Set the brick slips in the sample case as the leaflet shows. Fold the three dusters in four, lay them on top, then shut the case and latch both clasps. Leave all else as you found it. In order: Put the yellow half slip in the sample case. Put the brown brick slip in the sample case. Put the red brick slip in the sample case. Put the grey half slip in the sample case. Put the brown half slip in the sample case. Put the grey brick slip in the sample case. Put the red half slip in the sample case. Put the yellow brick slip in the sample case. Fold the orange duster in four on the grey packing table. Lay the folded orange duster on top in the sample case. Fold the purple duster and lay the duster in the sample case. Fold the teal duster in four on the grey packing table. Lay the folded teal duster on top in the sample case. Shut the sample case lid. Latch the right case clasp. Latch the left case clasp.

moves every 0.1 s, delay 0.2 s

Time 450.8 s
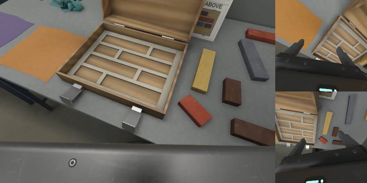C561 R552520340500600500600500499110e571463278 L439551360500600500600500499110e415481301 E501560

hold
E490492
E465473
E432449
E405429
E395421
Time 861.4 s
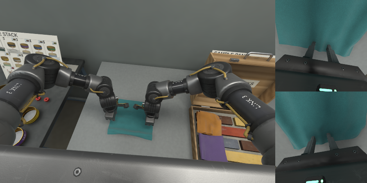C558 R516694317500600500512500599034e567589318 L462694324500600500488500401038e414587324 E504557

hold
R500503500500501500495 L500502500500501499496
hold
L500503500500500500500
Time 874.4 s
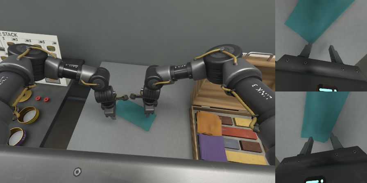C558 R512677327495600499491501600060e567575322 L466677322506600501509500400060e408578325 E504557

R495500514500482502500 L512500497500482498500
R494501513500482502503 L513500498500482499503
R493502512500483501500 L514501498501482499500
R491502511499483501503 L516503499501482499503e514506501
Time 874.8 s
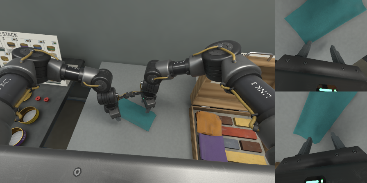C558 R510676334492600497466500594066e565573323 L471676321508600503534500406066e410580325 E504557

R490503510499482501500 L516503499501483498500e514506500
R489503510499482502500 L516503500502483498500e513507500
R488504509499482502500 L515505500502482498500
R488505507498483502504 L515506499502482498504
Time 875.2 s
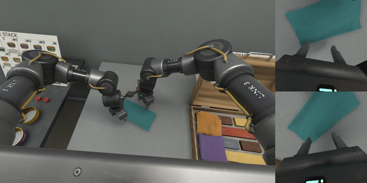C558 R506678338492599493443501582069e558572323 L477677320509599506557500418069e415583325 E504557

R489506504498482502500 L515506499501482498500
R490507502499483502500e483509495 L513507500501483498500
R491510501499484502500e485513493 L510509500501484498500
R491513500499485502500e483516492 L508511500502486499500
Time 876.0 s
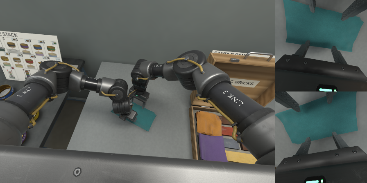C558 R498685341492599486413500549073e543579319 L486685320509599515587500451073e424593322 E504557

R500513500 L500513500
R501510500 L500509500
R500505500 L500504500
hold
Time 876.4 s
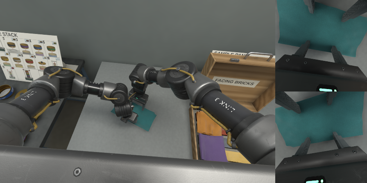C558 R498692341492599485412500547076e538586314 L487692320508599515589500454073e425597320 E504557

hold
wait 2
R500500500 L500501500
R500501499
R500503499 L500502500
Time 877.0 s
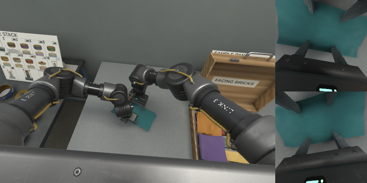C558 R498692341492599485412500547076e537587313 L487692320508599515588500453073e425598320 E504557

R500503499 L500502500
R500503499500500500497 L500503500
R500504499
R500503499499500500493 L500502500500500500496
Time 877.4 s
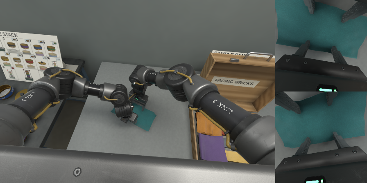C558 R498693341492599485412500547076e536588313 L487693321508599515588500453073e425598320 E504557

hold
L500502501
R500503499500500500500
R500503499500500500495 L500503501500500500495
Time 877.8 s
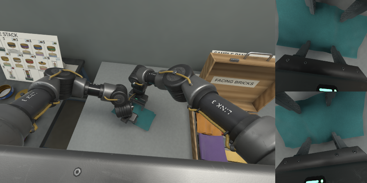C558 R497693341492599485412500547069e535588313 L487693321508599515588500453069e425599320 E504557

hold
R501503500 L499502500
hold
R501503500500500500495 L499502501500500501495
hold
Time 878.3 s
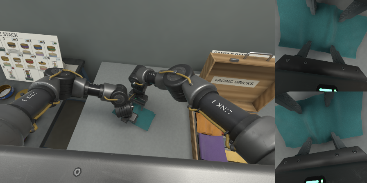C558 R497693341492599485412500547064e536588313 L487693321509598515589499453065e425599320 E504557

L500502501
hold
R501502500500500500494 L500503501500500500495
R501503500
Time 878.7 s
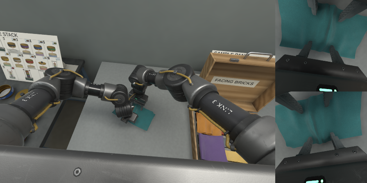C558 R497693341492599485412500547060e536588313 L487693321508599515588500453060e425599320 E504557

L500502500
hold
R501503500499500500496 L500503501500500500494
hold
hold
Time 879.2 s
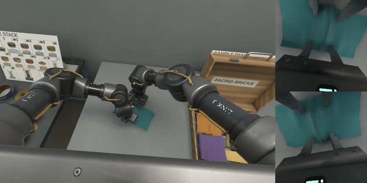C558 R497693341492599485411500546054e536588313 L487693321508599515589500453055e426599320 E504557

hold
R501503500500501500494 L500502500500500500495
hold
hold
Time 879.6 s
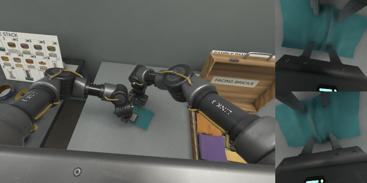C558 R497693341492599485411500546050e535588313 L487693321508599515589500453049e426599320 E504557

L499503501
R500503499500500500495 L499503501500500500495
hold
L500502500
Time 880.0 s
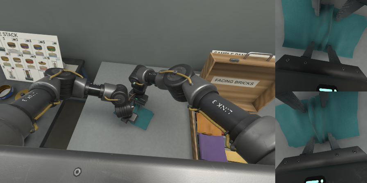C558 R497693341492599485412500547044e536588313 L487693321508598515589500453044e425599320 E504557

R501503500
R501503500500500500495 L500503500500500500495
hold
hold
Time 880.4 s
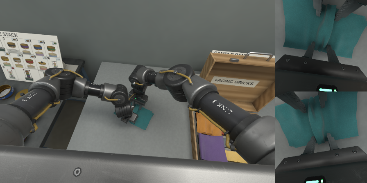C558 R497693341492599485412500547039e536588313 L487693321508598515589500453040e425599320 E504557

hold
R500503500499500500494 L499502500499500500494
hold
R500503500500500500500 L500503501
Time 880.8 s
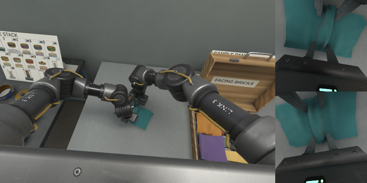C558 R497693341492599485412500547029e536588313 L487693321508598515589500454030e425599320 E504557

hold
R501503499500500500495 L500502501500500500495
hold
hold
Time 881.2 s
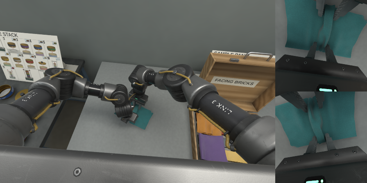C558 R497693341492599485412500547024e536588313 L487693321508599515589500454025e425599320 E504557

hold
R500503500500500500495 L500503501500500500495
hold
hold
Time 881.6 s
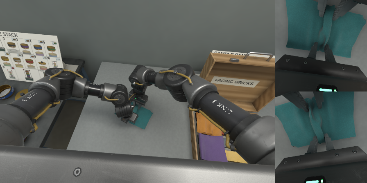C558 R497693341492599485412500547024e536588313 L487693321508599515589500454025e425599320 E504557

L499502500
R501503500500500500494 L499502500500500500494
L500503501
hold
hold
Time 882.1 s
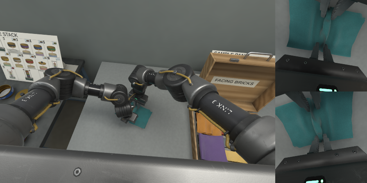C558 R497693341492599485412500547015e536588313 L487693321508599515589500454015e425599320 E504557

R501503500499500500495 L500502501500500500495
hold
hold
hold
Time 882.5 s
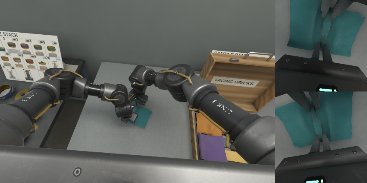C558 R497693341492599485412500547011e536588313 L487693321508599515589500454011e425599320 E504557

R501503500500500500496 L500503501500500500496
R501503500500500500504
hold
hold
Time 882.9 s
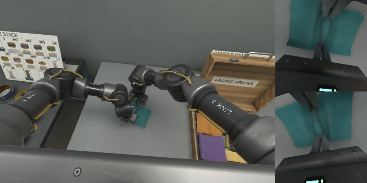C558 R497693341492599485411500546006e535588313 L487693321508599515589500453005e425599320 E504557

R501503500500501500490
L499502500
hold
L499503501
hold
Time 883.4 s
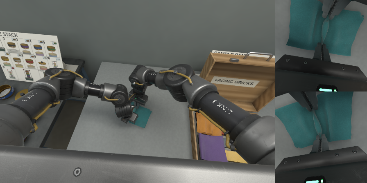C558 R497693341492599485412500547005e536588313 L487693321508599515589500453005e425599320 E504557

hold
hold
hold
hold
hold
L499502501
hold
hold
L500503501
hold
hold
L499502501
hold
hold
L499503501
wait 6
L499502501
hold
L500503501
hold
hold
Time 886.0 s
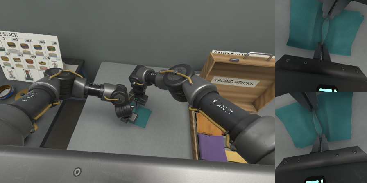C558 R497693341492599485412500547005e536588313 L487693321508599515589500453005e425599320 E504557

hold
L499502501
hold
hold
L500503501
hold
hold
hold
L499502501
hold
hold
L500503501
hold
hold
L499502501
hold
L500503501
hold
hold
hold
L499502501
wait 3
L500503501
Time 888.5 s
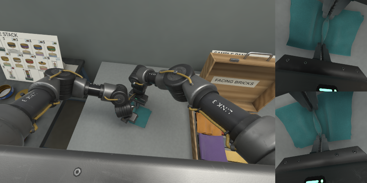C558 R497693341492599485412500547005e536588313 L487693321508599515589500453005e425599320 E504557

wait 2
R501499500 L499498500
R501494500 L499492500
R501486500500499500500 L500485501500500500495
R501478500 L500478500
R501472499 L499472500
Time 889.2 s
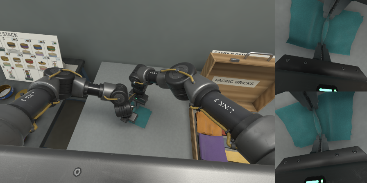C558 R498691340492599485412500547005e537587314 L487691320508599515589500454004e425598319 E504557

R501468499500501500500 L499467500500501500500
R502466499499505499500 L497466501500504501500e499476512
R502465498499508500500 L496466502500508501500e498472513
R503466497499511500500 L496466503500511500500e497464515
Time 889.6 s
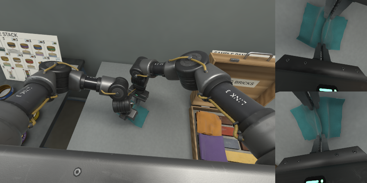C558 R498681341492599486411500547005e544579319 L487681321508598515588500453004e424593323 E504557

R505467497500513500500 L496467503499513500500e496464513
R506470497500515500500 L497470503499515500500e494468510
R506473496500516500500 L498474503500516501500e494476507
R507478496499516500500 L500478504500516500500
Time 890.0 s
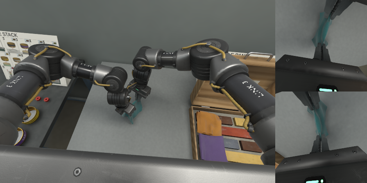C558 R499666339490599487421500561005e553571323 L485665322511599513579500439003e422579328 E504557

R508481496499516500500 L502481506500516500500
R510484497500516500500 L504483507500517500500
R510485497500516500500 L504485507500516500500
R511487497500516500500 L505487507500516500500
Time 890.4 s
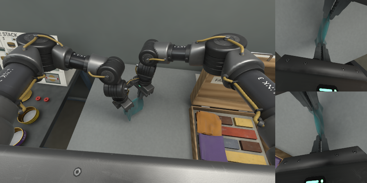C558 R502656338487599490437500578005e563567324 L485656324513599511563500422003e420571330 E504557

R511488496500516500500 L505488508500516500500
R512490496500516500500 L505490508500516500500
R513491496499516500500 L505491509500516500500
R513493497499516500500e517492499 L507492509500515500500
